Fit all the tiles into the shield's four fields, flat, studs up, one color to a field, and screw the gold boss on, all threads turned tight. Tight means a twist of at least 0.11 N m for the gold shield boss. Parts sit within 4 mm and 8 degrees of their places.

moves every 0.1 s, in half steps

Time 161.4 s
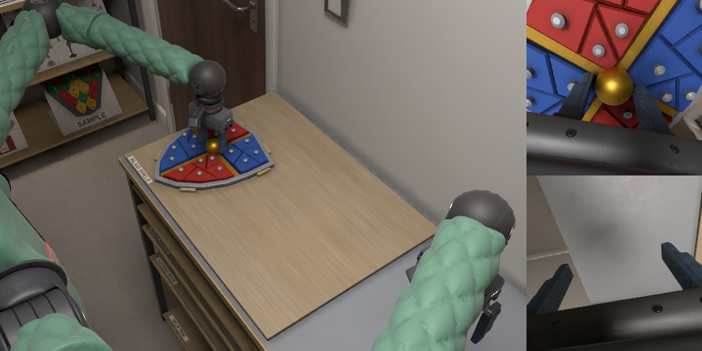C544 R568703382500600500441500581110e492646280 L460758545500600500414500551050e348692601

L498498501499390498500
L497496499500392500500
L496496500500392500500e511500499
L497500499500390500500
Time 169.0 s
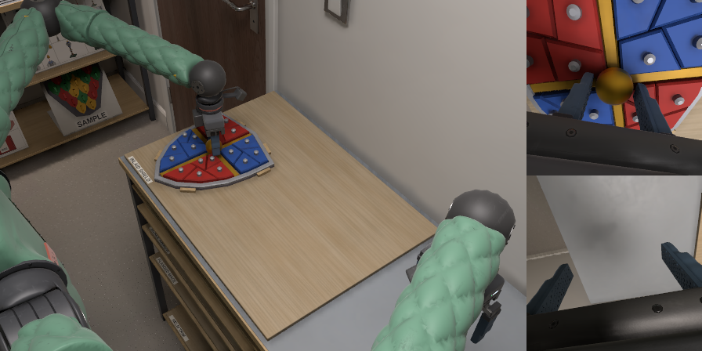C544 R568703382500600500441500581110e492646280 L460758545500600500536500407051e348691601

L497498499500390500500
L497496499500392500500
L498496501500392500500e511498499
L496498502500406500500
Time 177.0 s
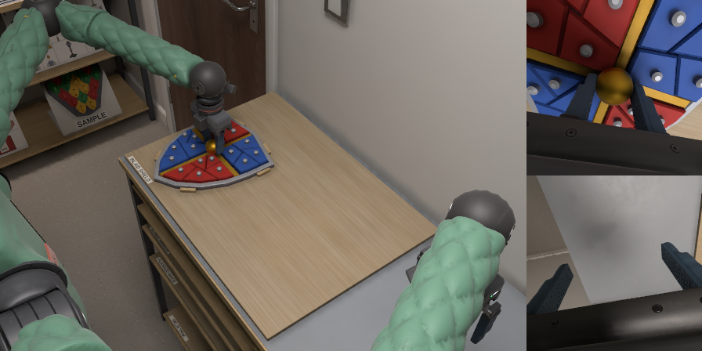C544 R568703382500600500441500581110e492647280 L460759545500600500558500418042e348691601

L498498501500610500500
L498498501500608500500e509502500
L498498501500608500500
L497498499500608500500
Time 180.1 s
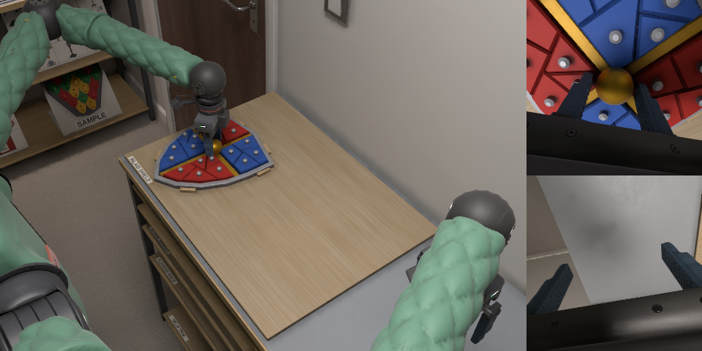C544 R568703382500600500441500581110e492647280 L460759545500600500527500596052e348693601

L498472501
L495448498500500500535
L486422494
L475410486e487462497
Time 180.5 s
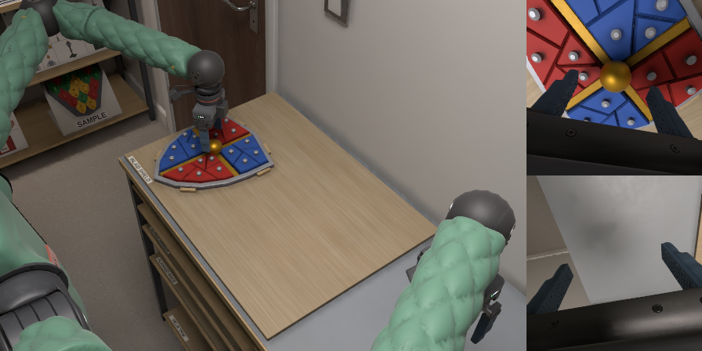C544 R568703382500600500441500581110e492647280 L459749544500600500528500596087e346690601

L461408477
L451414471
L442426467500500500500
L443444468
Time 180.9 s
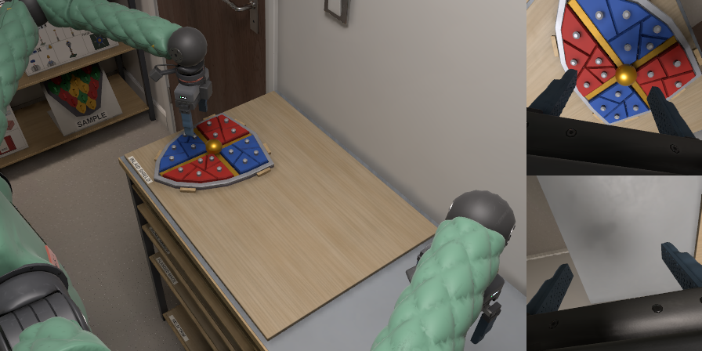C544 R568703382500600500441500581110e492647280 L450731538500600500528500596087e340682600

L455464474e483482497
L469480482
L485492492
hold
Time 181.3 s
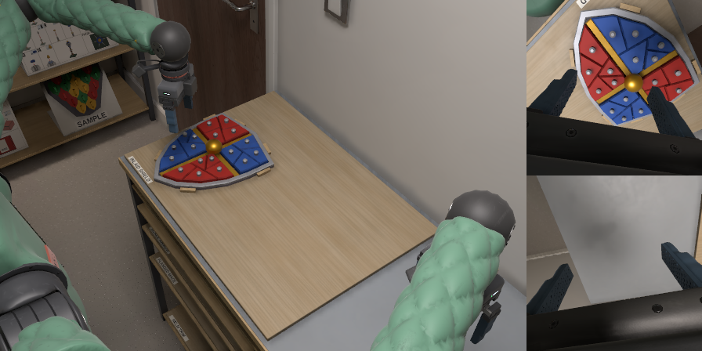C544 R568703382500600500441500581110e492647280 L443726534500600500527500596087e336680600

hold
hold
hold
hold
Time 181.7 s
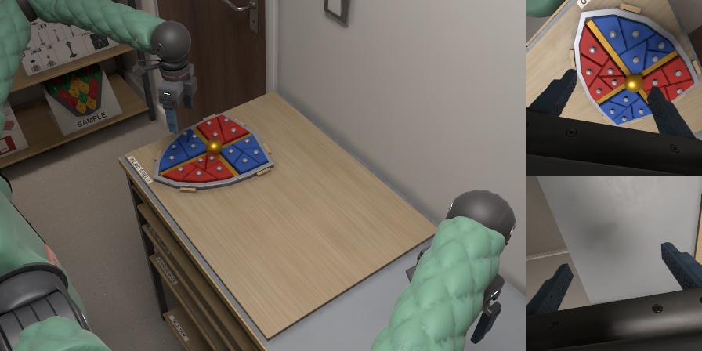C544 R568703382500600500441500581110e492647280 L443726534500600500528500596087e336680600

hold
hold
hold
hold
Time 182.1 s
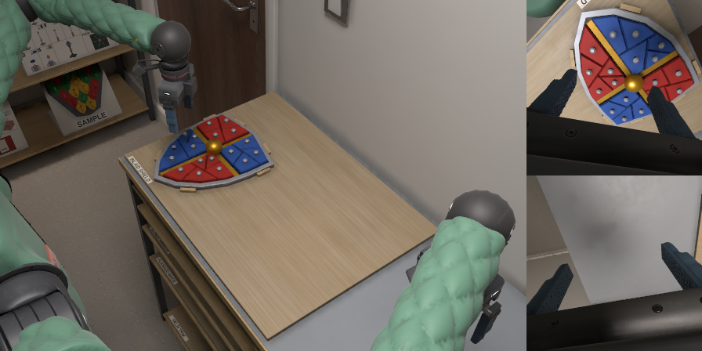C544 R568703382500600500441500581110e492647280 L443726534500600500528500596087e336680600

done
